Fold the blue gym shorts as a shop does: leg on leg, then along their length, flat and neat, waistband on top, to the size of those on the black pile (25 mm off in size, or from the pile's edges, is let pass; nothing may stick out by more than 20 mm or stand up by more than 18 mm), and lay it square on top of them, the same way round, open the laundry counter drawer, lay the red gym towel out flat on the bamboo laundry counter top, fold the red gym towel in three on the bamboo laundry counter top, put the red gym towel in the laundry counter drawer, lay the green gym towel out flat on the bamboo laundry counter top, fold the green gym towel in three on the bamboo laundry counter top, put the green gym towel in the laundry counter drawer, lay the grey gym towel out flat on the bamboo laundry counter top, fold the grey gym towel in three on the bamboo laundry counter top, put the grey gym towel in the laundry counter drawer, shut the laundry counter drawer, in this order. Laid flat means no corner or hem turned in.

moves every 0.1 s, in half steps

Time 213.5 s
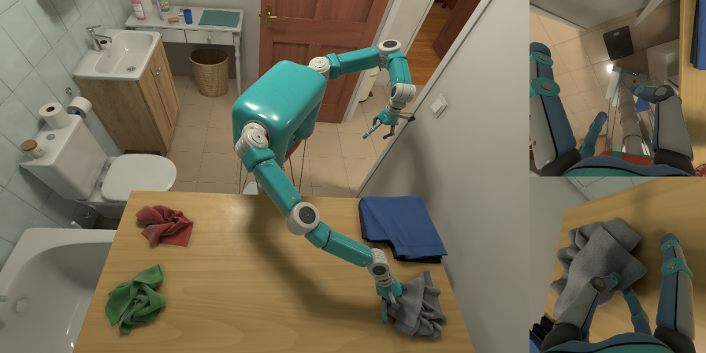C555 R628749289551572453448569550003t500496625i577500622m500512625r425500622e536692342 L638704458500600500546500411050t500532623i596500608m500468623r404500608e645653531

R444482497504494505500
R440486498504494505500
R436488500504494505500
R433490502504496505500
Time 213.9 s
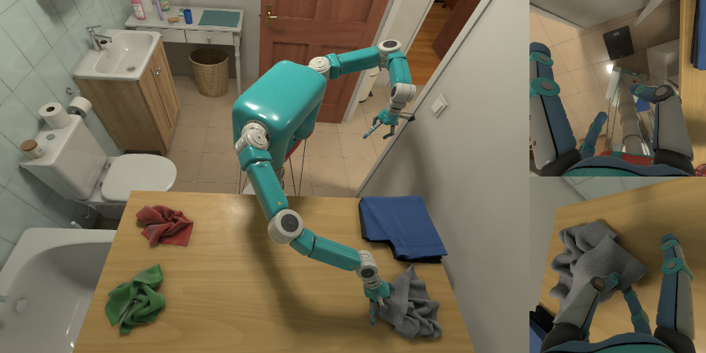C555 R615747289550575457443566549003t500496625i577500622m500512625r425500622e521688334 L638704458500600500546500411050t500532623i596500608m500468623r404500608e645653531

R433488502504494505500e434474475
R430492501505494506500
R428492501505494506500
R426492502504494505500
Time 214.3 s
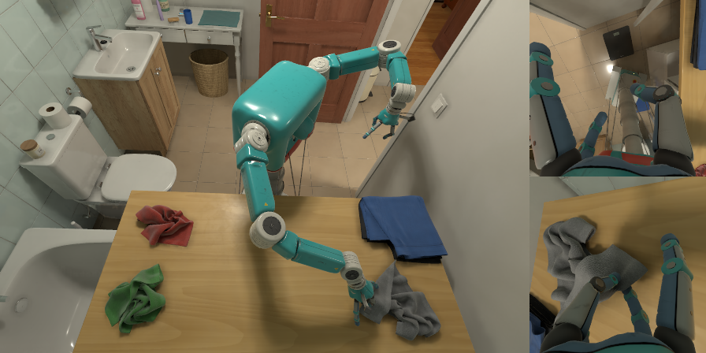C555 R600746289548579462439562549002t500496625i577500622m500512625r425500622e507683329 L638704458500600500546500411050t500532623i596500608m500468623r404500608e645653531

R428494501504496505500
R431496502505498506500
R433496506505500506500
R435496512504504505500
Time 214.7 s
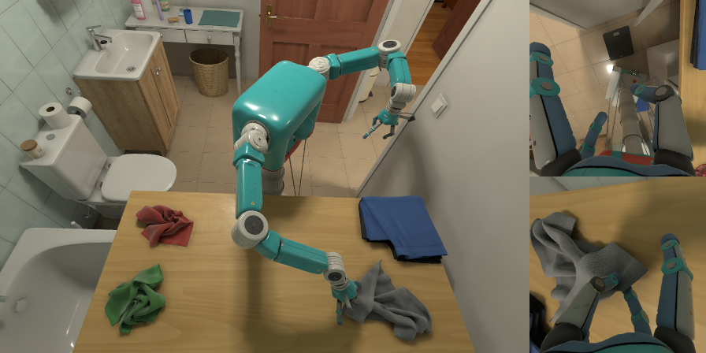C555 R585746289546582465435557550002t500496624i577500622m500512625r425500622e494679328 L638704458500600500546500411050t500532623i596500608m500468623r404500608e645653531

R437496515504506505500
R438496517505506506500
R443498519505504506500
R449498518504504505500
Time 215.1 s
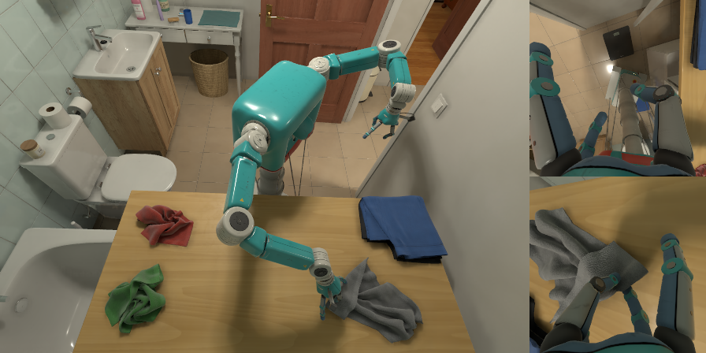C555 R571746293541585466435553555002t500496624i577500622m500512625r425500622e483674328 L638704458500600500546500411050t500532623i596500608m500468623r404500608e645653531

R454496519504504505500
R459496516502504504500
R474498511501502502500
R491498504
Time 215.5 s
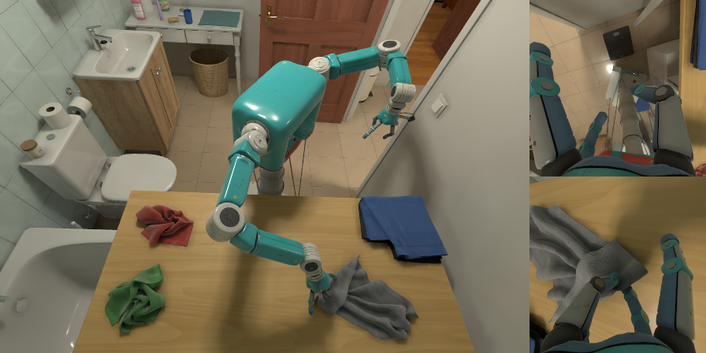C555 R563746296538586467435551557002t500496624i577500622m500512625r425500622e477671329 L638704458500600500546500411050t500532623i596500608m500468623r404500608e645653531

hold
hold
hold
hold
E493501
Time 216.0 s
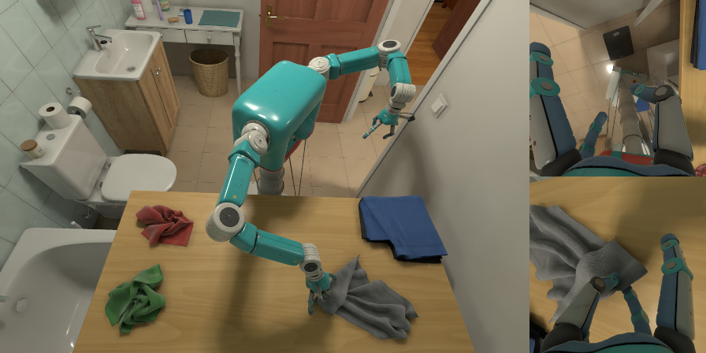C555 R563746296538587467435550557002t500496624i577500622m500512625r425500622e477671329 L638704458500600500546500411050t500532623i596500608m500468623r404500608e645653531

E471503
E441507
E417509
E411510
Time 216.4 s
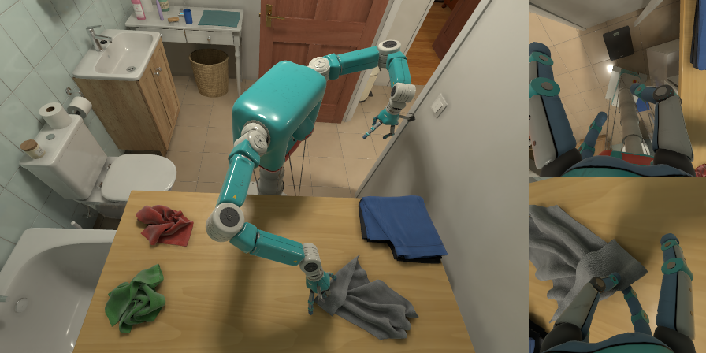C555 R563746296538586467435550557002t500496624i577500622m500512625r425500622e477671329 L638704458500600500546500411050t500532623i596500608m500468623r404500608e645653531

E428508
hold
hold
hold
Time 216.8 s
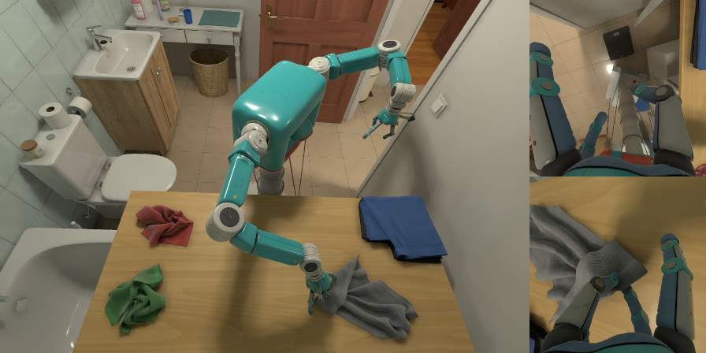C555 R563746296538586467435550557002t500496624i577500622m500512625r425500622e477671329 L638704458500600500546500411050t500532623i596500608m500468623r404500608e645653531

hold
hold
hold
hold
R496476505498502499500
